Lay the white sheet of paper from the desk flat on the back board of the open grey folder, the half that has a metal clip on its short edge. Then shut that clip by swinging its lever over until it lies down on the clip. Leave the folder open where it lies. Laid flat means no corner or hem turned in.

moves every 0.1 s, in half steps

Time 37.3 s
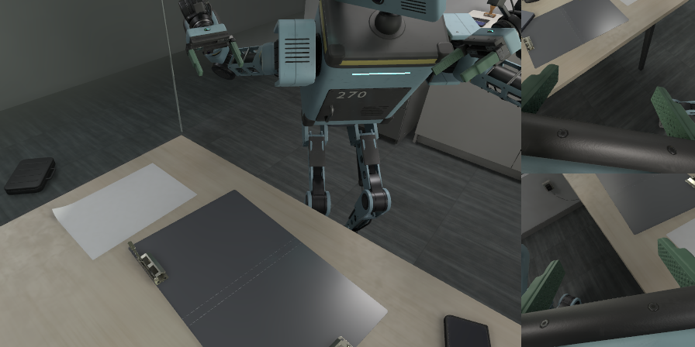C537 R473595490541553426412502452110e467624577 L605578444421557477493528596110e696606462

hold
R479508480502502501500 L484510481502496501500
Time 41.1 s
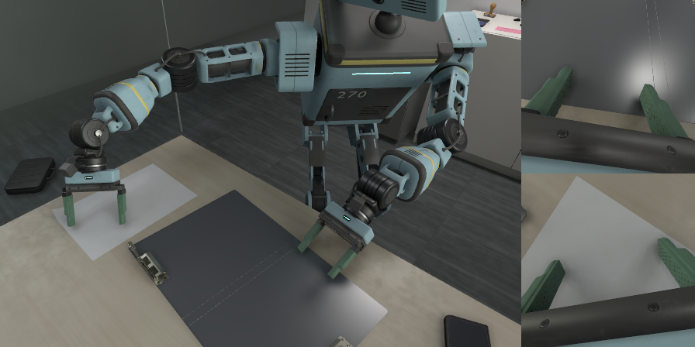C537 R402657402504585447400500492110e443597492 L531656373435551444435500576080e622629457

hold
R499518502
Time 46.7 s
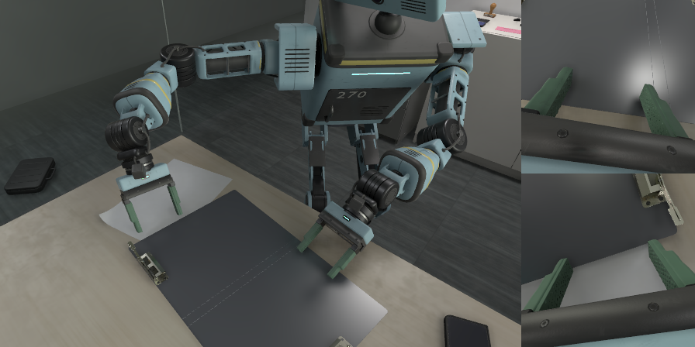C537 R440653401527587459417499444096e441595496 L531656373435550444435501576080e622630457

R458498538497534498500
R462502535497532498500
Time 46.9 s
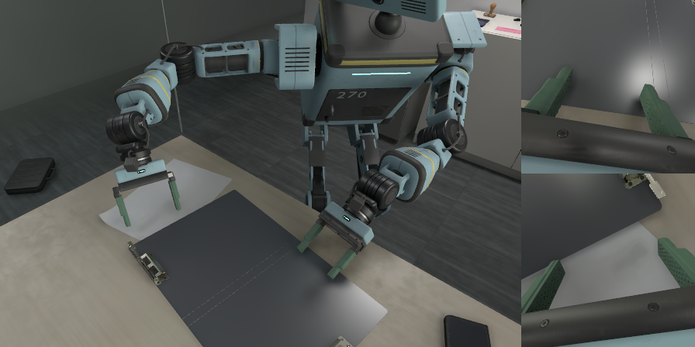C537 R436653405522586455411500455110e440596503 L531656373435550444435501576080e622630457

R475516522498520499500
R491528506
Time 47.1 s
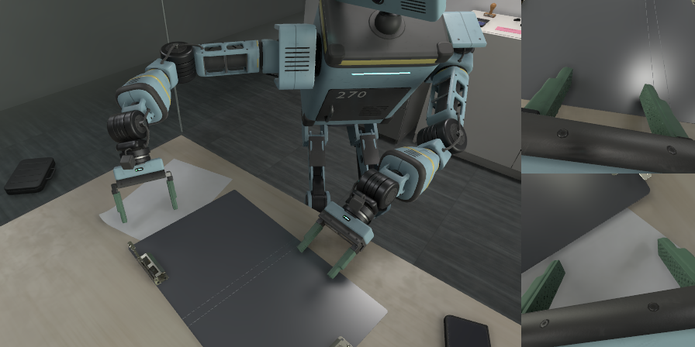C537 R434655407520586453408500460110e439597507 L531656373435550444435501576080e622630457

R498528499
R496522502
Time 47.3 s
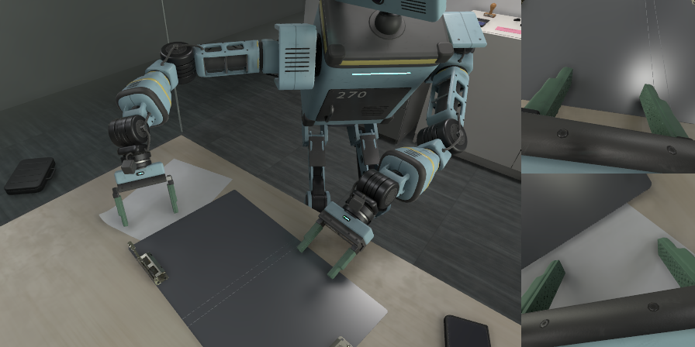C537 R434657407520586453408500460110e439597507 L531656373435550444435501576080e622630457

R481512519
R463510541500502500500
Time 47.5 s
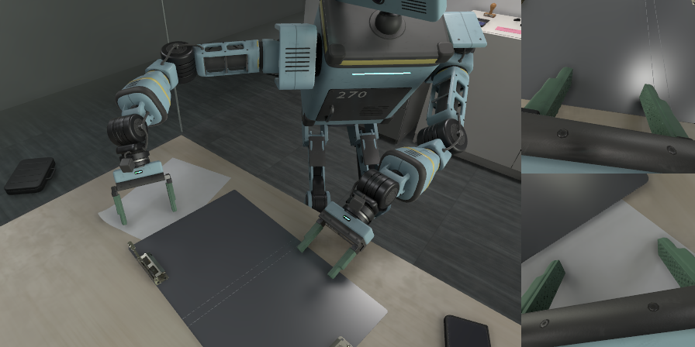C537 R432657410521585452408500461110e439597508 L531656373435550444435501576080e622630457

R453510551
R452510552
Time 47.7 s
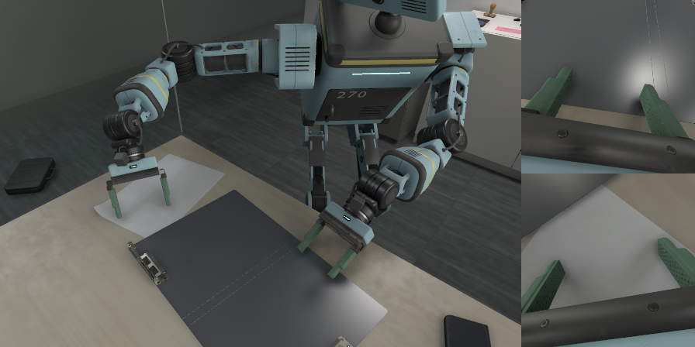C537 R427657415520585452408500461110e438598513 L531656373435550444435501576080e622630457

R452510552
R455510550503502502500
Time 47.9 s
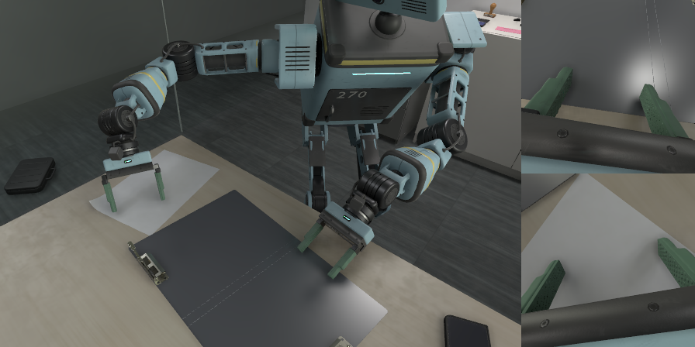C537 R422657420520585452408500462110e438599517 L531656373435550444435501576080e622630457

R471510532
R487510513502500501493
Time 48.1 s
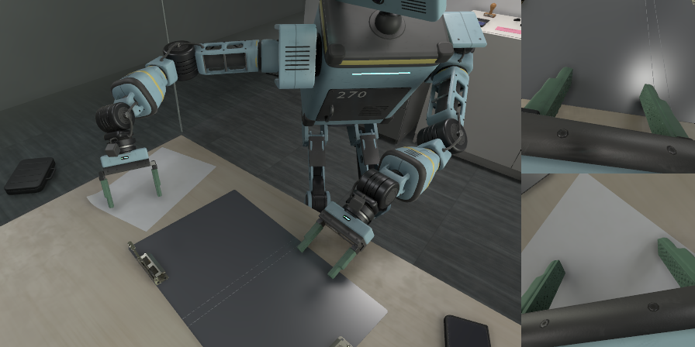C537 R420657423520585452407500462109e438600519 L531656373435550444435501576080e622630457

hold
hold
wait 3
